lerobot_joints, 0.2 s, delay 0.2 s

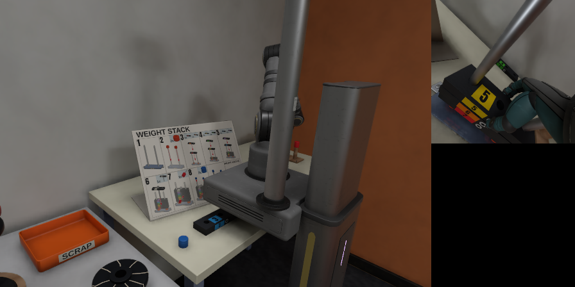R joints 51 31 -26 119 74 52 -128, 261 -323 102, 1 5 -100, 100 -5 1, 48, tips 14 9 105, 18 68 105, 4 71 106. Torso joints 589. Base. Camera -385 758 515, 64 -71 -30, -73 -68 5
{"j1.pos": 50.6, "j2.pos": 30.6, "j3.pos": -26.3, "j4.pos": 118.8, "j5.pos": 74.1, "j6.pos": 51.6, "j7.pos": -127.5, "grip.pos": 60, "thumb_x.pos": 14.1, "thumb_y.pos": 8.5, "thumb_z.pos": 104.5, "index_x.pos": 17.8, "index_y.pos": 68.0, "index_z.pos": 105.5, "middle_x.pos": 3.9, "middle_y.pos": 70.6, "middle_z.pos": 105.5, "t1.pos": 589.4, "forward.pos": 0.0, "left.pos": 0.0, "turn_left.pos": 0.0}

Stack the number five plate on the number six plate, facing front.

{"j1.pos": 50.7, "j2.pos": 31.0, "j3.pos": -26.1, "j4.pos": 118.9, "j5.pos": 74.4, "j6.pos": 51.3, "j7.pos": -128.0, "grip.pos": 43, "thumb_x.pos": 14.1, "thumb_y.pos": 10.6, "thumb_z.pos": 104.5, "index_x.pos": 17.7, "index_y.pos": 66.0, "index_z.pos": 105.5, "middle_x.pos": 3.9, "middle_y.pos": 69.6, "middle_z.pos": 105.5, "t1.pos": 589.3, "forward.pos": 0.0, "left.pos": -0.1, "turn_left.pos": 0.0}
